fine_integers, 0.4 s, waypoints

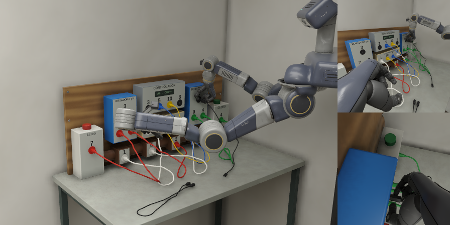R 670 -384 265, 59 19 -79, -48 -70 -53, 9, tips 16 30 106, 18 64 108, 7 44 64, -10 43 56, -22 41 51. L 570 258 288, -35 -58 -73, -57 75 -33, 12, tips 15 -27 124, 15 -66 125, 7 -44 74, -10 -40 66, -21 -39 59. Base. Camera -119 1574 769, 43 -87 -26, -90 -45 1
66988,-38398,26518,-24730,9200,-7195,924,1610,2981,10628,1769,6417,10790,673,4394,6431,-1026,4261,5642,-2234,4126,5100,56964,25765,28760,6633,-24290,6852,1233,1528,-2734,12413,1519,-6578,12525,659,-4355,7402,-972,-3993,6628,-2148,-3883,5939,0,0,0

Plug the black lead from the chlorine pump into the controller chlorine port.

58700,-34671,30504,-24724,9202,-7218,1307,1663,2697,10652,1707,6715,10739,574,4376,7352,-975,4057,6517,-2163,3918,5914,56915,25785,28775,6624,-24296,6866,1230,1515,-2756,12400,1466,-6587,12520,654,-4347,7341,-974,-3996,6593,-2125,-3885,5931,-48,22,-3
